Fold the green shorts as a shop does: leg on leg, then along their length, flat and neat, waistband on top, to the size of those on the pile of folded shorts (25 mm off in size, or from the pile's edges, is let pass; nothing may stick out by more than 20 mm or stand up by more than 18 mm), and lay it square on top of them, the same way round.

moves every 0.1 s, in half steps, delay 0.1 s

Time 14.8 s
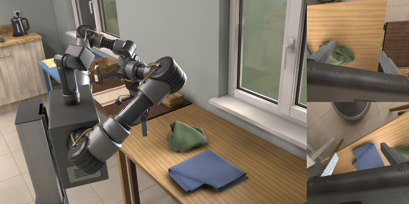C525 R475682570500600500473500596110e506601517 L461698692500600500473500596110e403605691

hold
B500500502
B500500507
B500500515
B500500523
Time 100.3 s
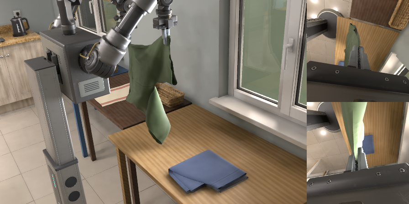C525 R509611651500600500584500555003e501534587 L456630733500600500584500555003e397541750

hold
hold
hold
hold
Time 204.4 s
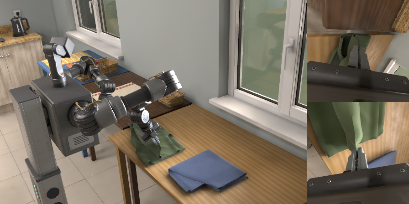C525 R490742636534591522576459550004e507641597 L446747731555576536564435541003e383666757

R555444537495500507500 L538462525495500509500
R555442537495500507500 L538462525495500509500
R555442537495500507500 L538464525495500509500
R556440538498500506500 L540462525495500509500
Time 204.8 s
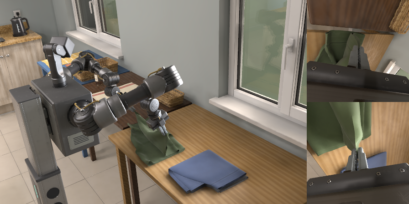C525 R501731643529594519578465551004e508633588 L453740735550580533567440544003e383659757

R560438539499500504500 L540462525493500508500
R561436542499500504500 L544460527493500508500
R561436542497500503500 L543464528495500509500
R561440542497500503500 L543466528495500509500
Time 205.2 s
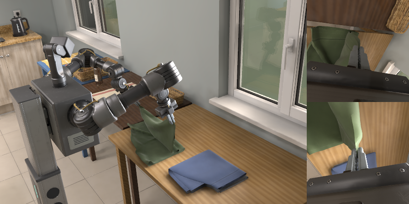C525 R514718652526595517580469552004e506626586 L462731741545585529571447546003e385652756

R561446542497500503500 L542470526495500509500
R560454541499500504500 L540470525495500509500
R558462538499500504500 L538476525495498509500e530476483
R555470535497500503500 L537480522495498509500
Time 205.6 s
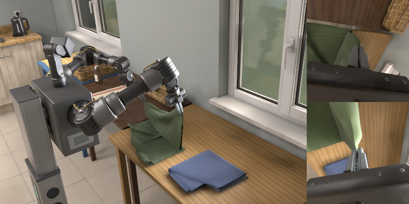C525 R524709659523596516580472552004e504623589 L469727746540588526574453548003e389649754

R548476532497500503500 L533486521495500507500
R542482530 L528490517495500507500
R532488522499500502500 L520492514498500506500
R520494514 L514494507499500504500
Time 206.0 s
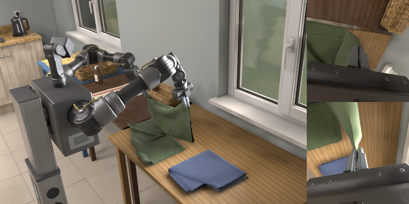C525 R534705665521597514581475553004e501624597 L475724749535591523576458550003e394647751

R511496506
L502498501
hold
hold
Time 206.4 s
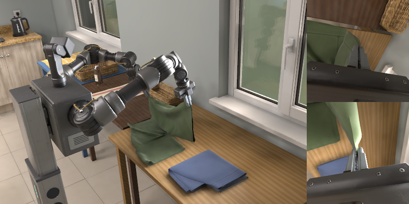C525 R536704666521597514581475553004e500624600 L477724750534591522576459550003e396646750

R500500500
hold
hold
hold
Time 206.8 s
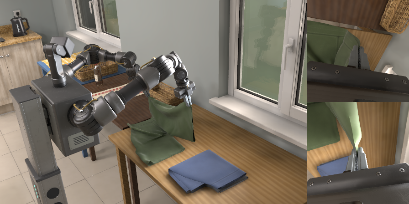C525 R536704666521597514581475553004e500625600 L477724750534591522576459550003e396646750

hold
hold
R500498500499500502500
hold
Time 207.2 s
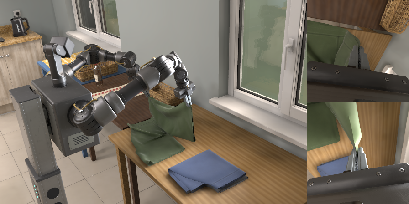C525 R536704667521597514581475553004e500625600 L477724750534591522576459550003e396646750

hold
R495506496 L496502499
R492510493 L495504496
R489516490501500498500 L491510495501500498500
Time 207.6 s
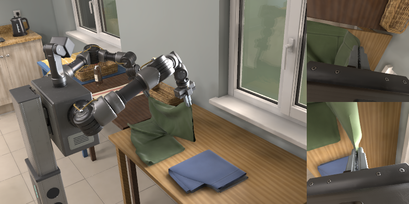C525 R535705666520597514581476553004e500625600 L476724750534591522576459550003e396646750

R485520488 L488514493
R480528484e509502482 L484518492503500497500
R475532482 L482522491503500497500
R472536479501500498500 L479524488504500495500
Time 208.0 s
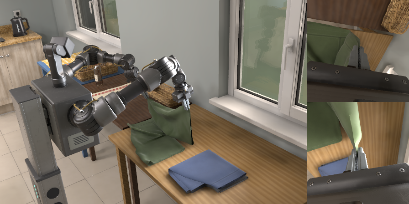C525 R532711663521597514581475553004e502626596 L474728749536590524576457549003e394649752

R470540478 L479526488504500495500
R467544475501500496500 L478528485504500495500
R466546477503500497500 L478530485502500494500
R464546476504500495500 L475530487502500494500
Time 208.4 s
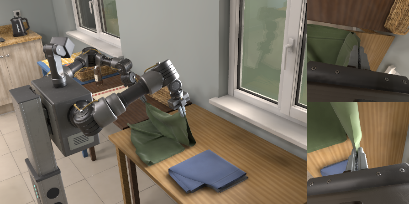C525 R526718659523596515580473553004e504628593 L470732746539588526574453548003e391651753

R464548476504500495500 L475530487505500493500
R465546474502500494500 L476530485505500493500
R463548474504500495500 L476530485505500493500
R463546474504500495500 L476530485504500495500e490516505
